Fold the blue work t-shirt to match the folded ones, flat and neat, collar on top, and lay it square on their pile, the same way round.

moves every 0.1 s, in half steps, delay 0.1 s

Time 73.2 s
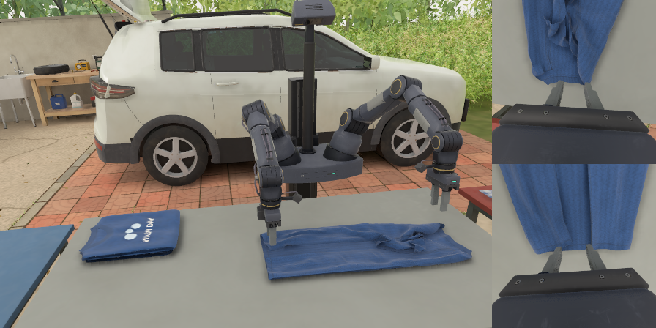C522 R513673501500600500510500400047e505581573 L657657515501600492490508599041e651568593

L443520448488500499500
L445520448490500499500
L445518446490500499500
L450518455492500499500
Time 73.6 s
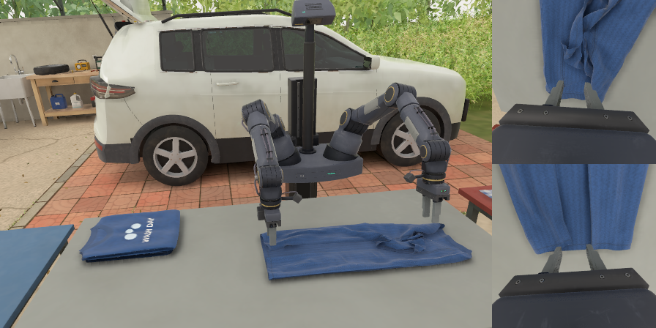C522 R513673502500600500510500400047e505581573 L645662503501599485490515598041e644574587

L459514464492500499500
L470510475494500499500
L480506482494502499500
L491502491
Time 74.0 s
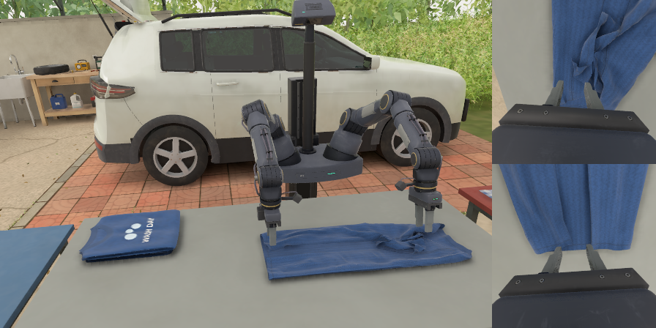C522 R513673502500600500510500401047e505581573 L637665496502598480490520597041e638580582

hold
hold
hold
L498504502502500500500
L496508502
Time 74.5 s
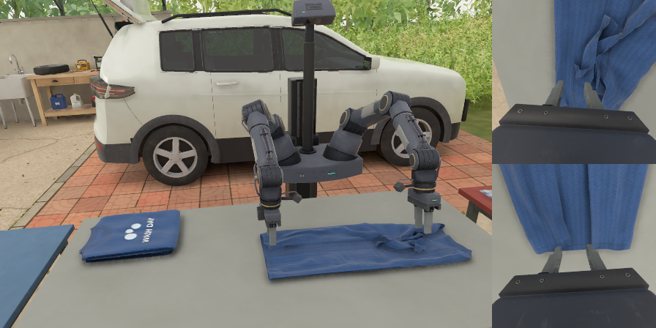C522 R513673502500600500510500400047e505581573 L636665495502598479490521597041e637580581

L494516501504500500500
L492518501504498500500
L490528503506500501500
L492530501506500501500
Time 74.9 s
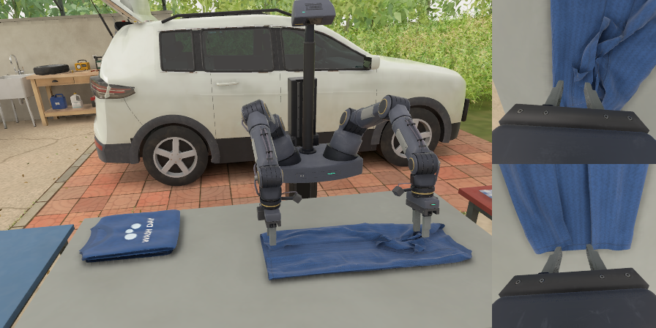C522 R513673502500600500510500400047e505581573 L635669495502598482490518598041e636584580

L494534501508500501500
L496534502508500501500
L498534504
L500534504502500500500
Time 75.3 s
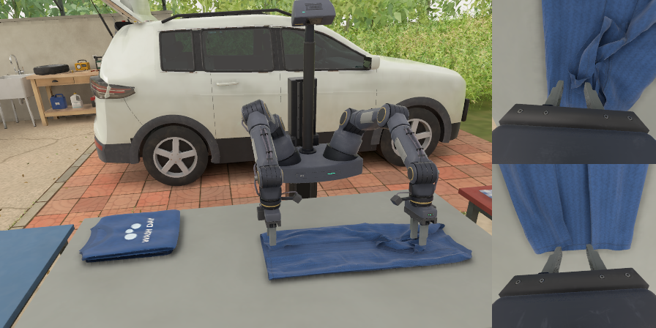C522 R513673501500600500510500400047e505581573 L633676495501599488490512599041e635591577

L500530504
L500524502
L500518502
L500512502
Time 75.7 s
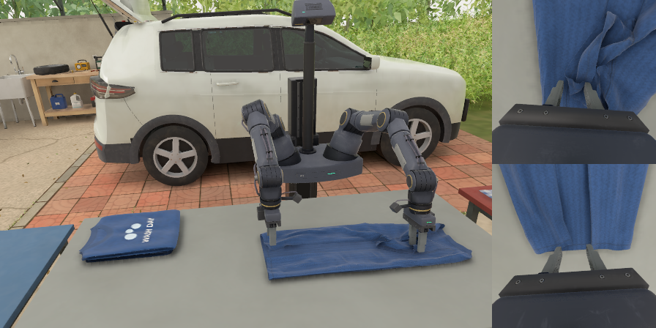C522 R513673502500600500510500400047e505581573 L633682495501599488490512599041e634595576

hold
L502500504
hold
L502500502
hold
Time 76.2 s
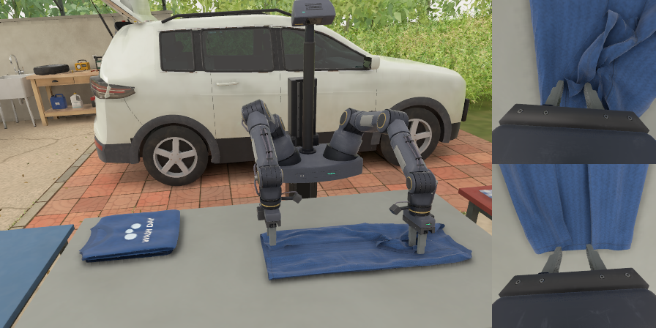C522 R513673502500600500510500400047e505581573 L633684495501599488490512599041e634596575

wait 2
L500498504500500500496
L500498504500500500490
L499498506
L499498506500500500484
hold
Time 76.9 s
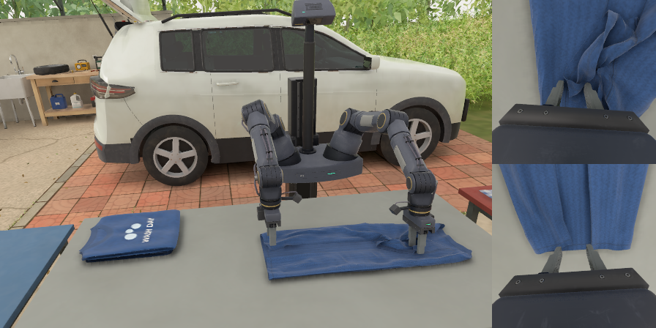C522 R513673501500600500510500400047e505581573 L633684495501599488490512599034e635596575

L500498504498500500490
L501500506498500500490
L501498506500500500497
L499498506
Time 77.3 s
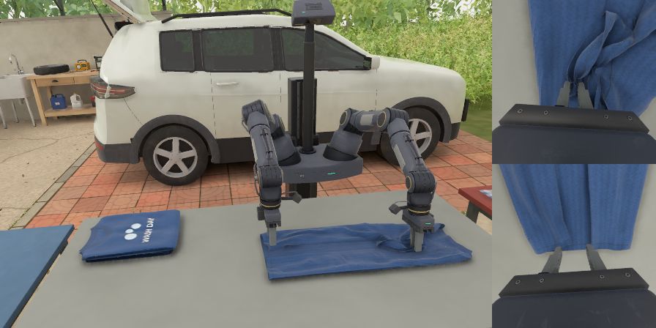C522 R513673502500600500510500401047e505581573 L633684496501599488490512599015e635594576

L499500506500500500493
hold
L500498504
L500498504
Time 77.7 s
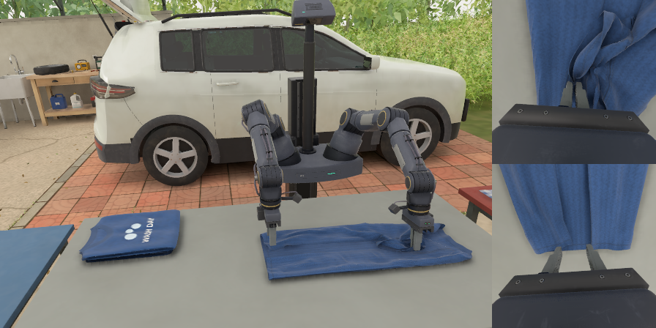C522 R513673502500600500510500400047e505581573 L633684496501599488490512599006e635594576

L500498504500500500495
hold
hold
hold
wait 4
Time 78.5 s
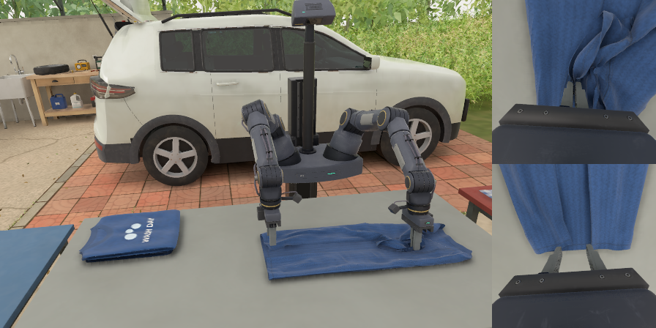C522 R513673502500600500510500400047e505581573 L633684497501599488490512599004e635594576

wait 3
L502490504
L502482504
L501472506
L501464508502500500500
L501454510
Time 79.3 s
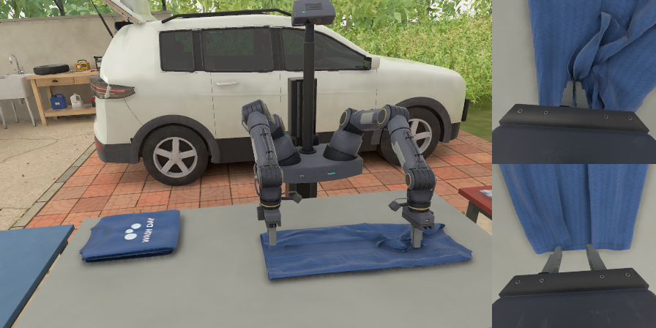C522 R513673502500600500510500401047e505581573 L633681497501599488490512599004e635591577

L503448512502500500500
L502450518502500500500
L504450520504500500500
L504452520
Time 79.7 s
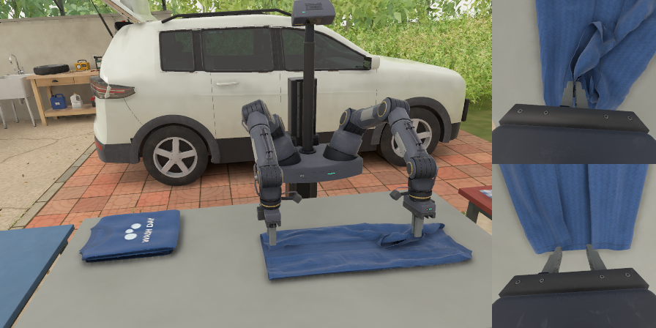C522 R513673502500600500510500400047e505581573 L634671499501599489490511599004e636585579

L504452520
L502456524502500500500
L501458526504500500500
L503458530504500500500
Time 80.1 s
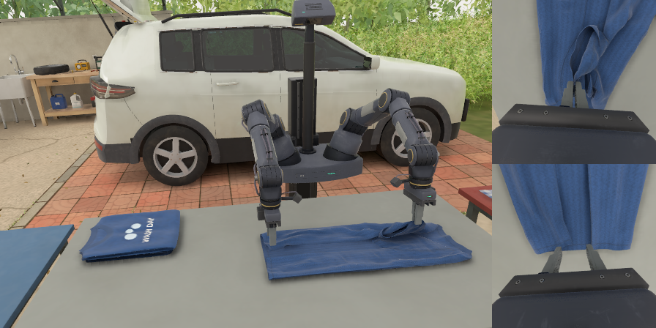C522 R513673502500600500510500401047e505581573 L634662503501600491490509599004e637577583

L505458535504500500500
L504456539504500500500
L502458542504500500500
L502460544504500500500
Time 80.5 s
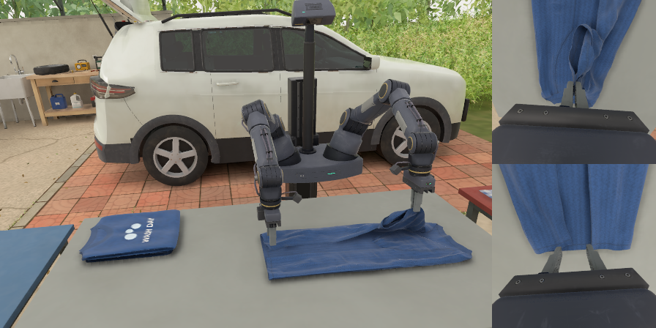C522 R513673502500600500510500400047e505581573 L635653510501600494490506599004e638569588

L503462549506500501500
L503466551
L501470552504500500500
L501474552504500500500
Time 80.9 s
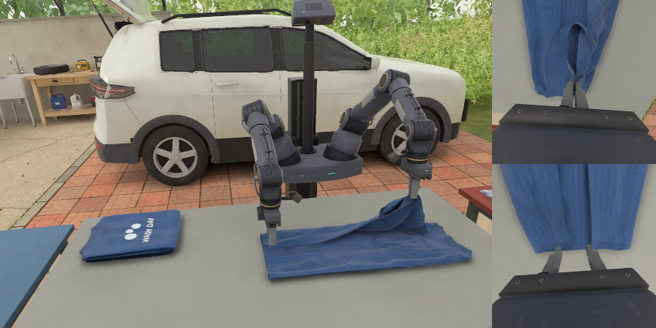C522 R513673502500600500510500400047e505581572 L635646519501600497490503599004e640561595

L501480550506500501500
L499488550
L497494550
L497498550502500500500
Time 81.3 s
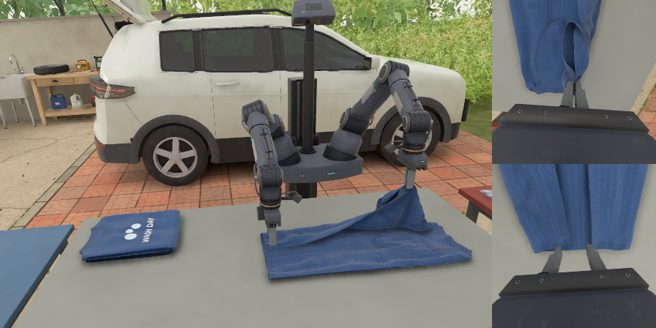C522 R513673502500600500510500400047e505581572 L635642529500600499490501599004e642554603

L499498550
L499498550
L497498550
L497498552
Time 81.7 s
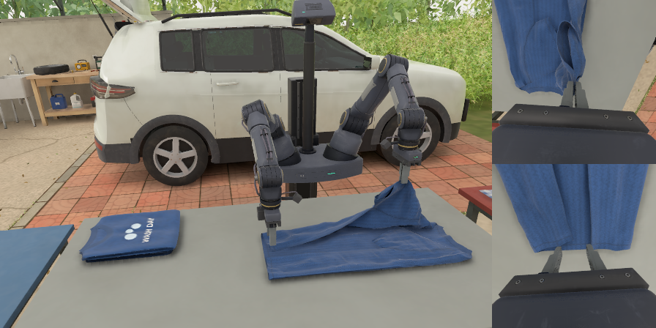C522 R513673502500600500510500401047e505581572 L635642539500600500490500599004e643549610

L497500552
L497500554
L497500554
L497500556
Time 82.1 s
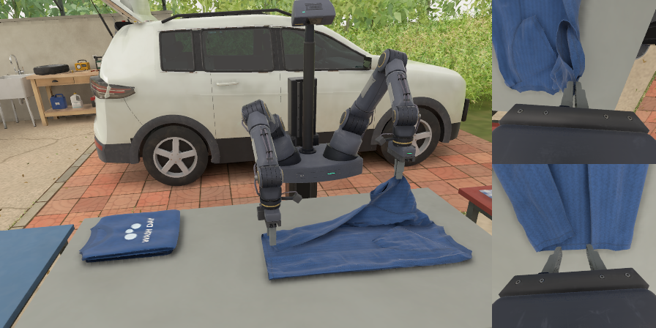C522 R513673502500600500510500400047e505581572 L634642549500600500490500599004e645545617

L497500554
L497500556
L495502556
L495502550
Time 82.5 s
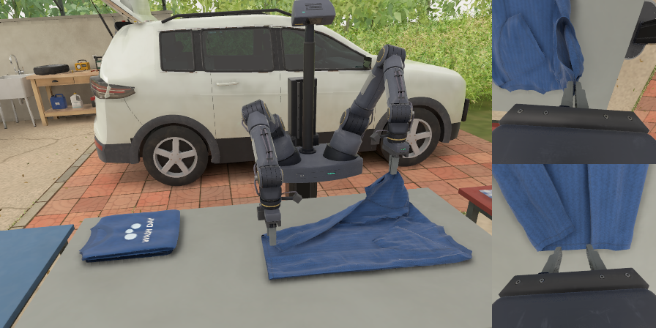C522 R513673502500600500510500400047e505581572 L633642560500600500490500599004e646541626

L496502542
L497500534
L498500524
hold
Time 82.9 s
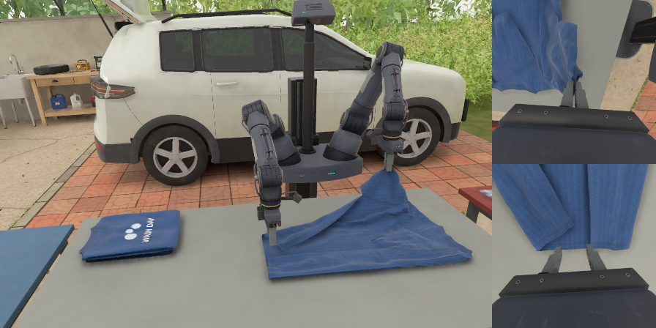C522 R513673502500600500510500400047e505581572 L632643569500600500490500599004e647540632

L499498506
hold
hold
hold
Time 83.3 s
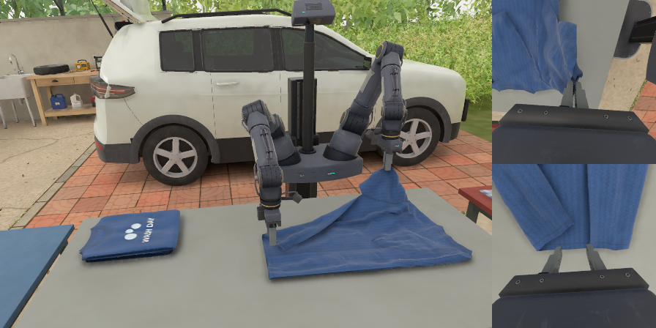C522 R513673502500600500510500401047e505581572 L632643570500600500490500599004e647539633

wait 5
L502498500
L503492494
L503486486
L502478474
L503474464
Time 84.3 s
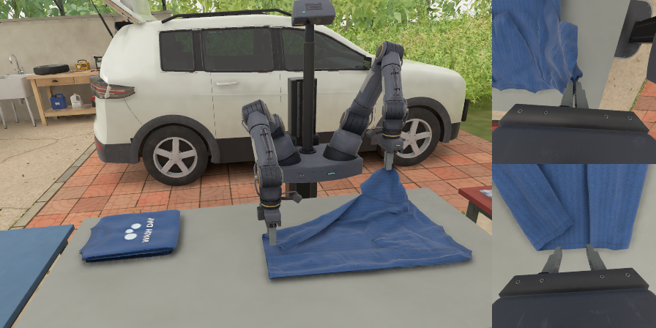C522 R513673502500600500510500400047e505581572 L633641569500600500490500599004e647539633

L507470452
L507468446
L508470442
L508476440
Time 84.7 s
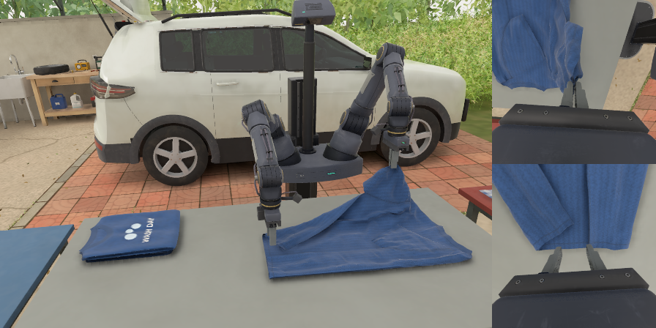C522 R513673502500600500510500400047e505581572 L634636559500600500490500599004e647541628

L508484438e485518452
L508492440
L508498436
L508506436
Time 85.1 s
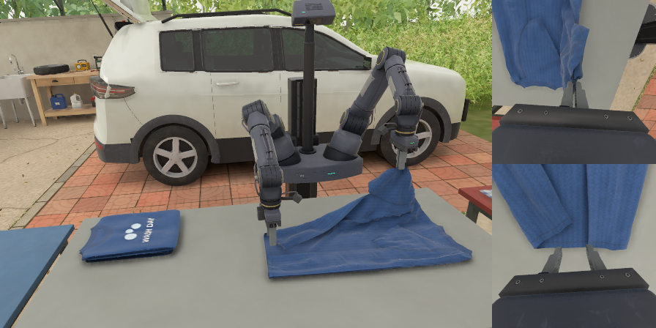C522 R513673502500600500510500400047e505581572 L635632546500600501490500599004e644544619

L506512434
L506516434
L506520436
L508522438
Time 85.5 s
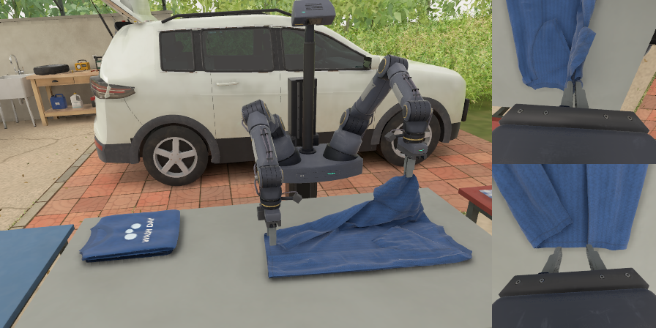C522 R513673501500600500510500401047e505581572 L637634532500600501490499599004e642551607

L508524442
L505526444
L505532446498500500500
L505538448496500500500
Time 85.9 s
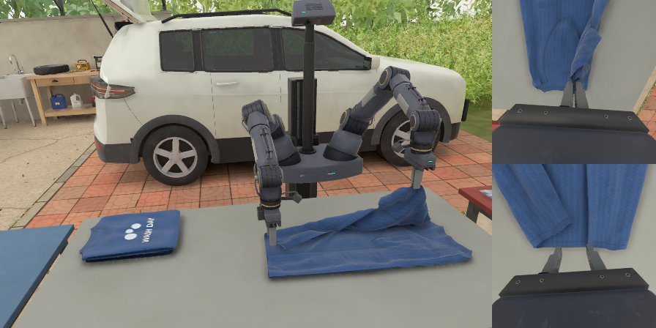C522 R513673502500600500510500401047e505581573 L638640519500600501490499599004e641561595

L505544450
L505550452496500500500
L506556458496500500500
L506556462496500500500
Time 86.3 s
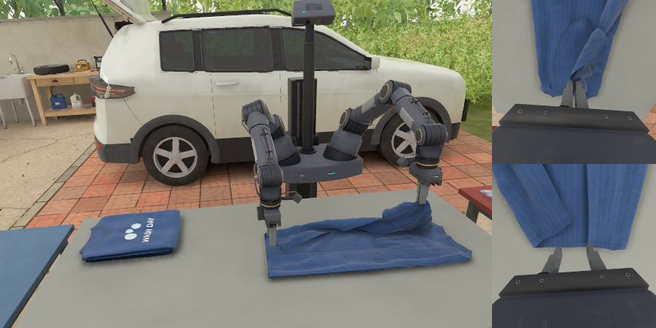C522 R513673502500600500510500400047e505581573 L639649508500600499490501599004e639573586

L505554468494500499500
L503556472494500499500
L502560476492500499500
L502562478492500499500
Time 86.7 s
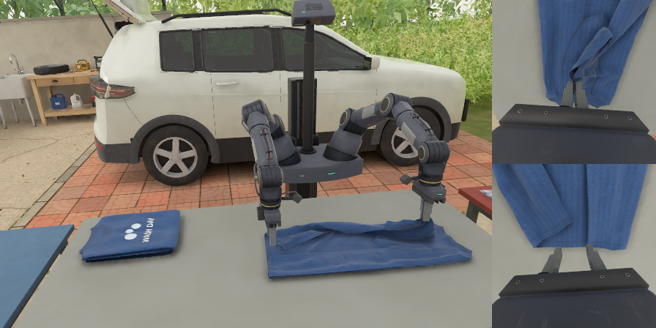C522 R513673502500600500510500400047e505581573 L640661501501600496490504599004e638583580

L504554484492500499500
L503546488494500499500
L501534494496500500500
L500524498496500500500
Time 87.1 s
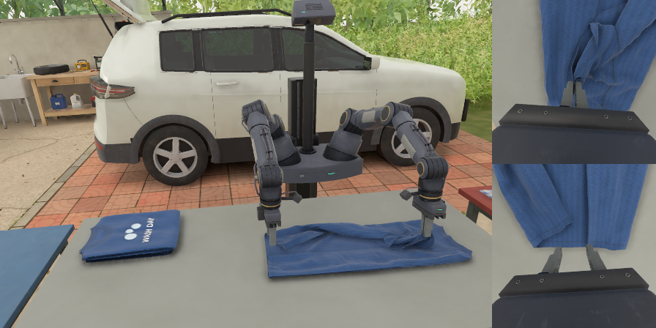C522 R513673502500600500510500401047e505581573 L640673497501600491490509599004e638591578

L500512500
hold
hold
hold
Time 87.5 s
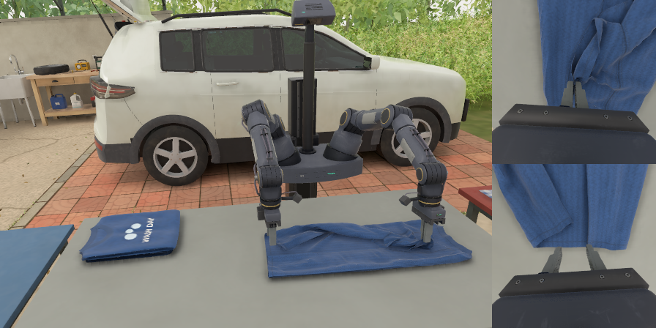C522 R513673502500600500510500400047e505581573 L640676496501599490490510599004e638592577

hold
R507498507498498500500
R513500509498494500497
R523500512500490500500
R527500515500488500500
R534502517500486500500
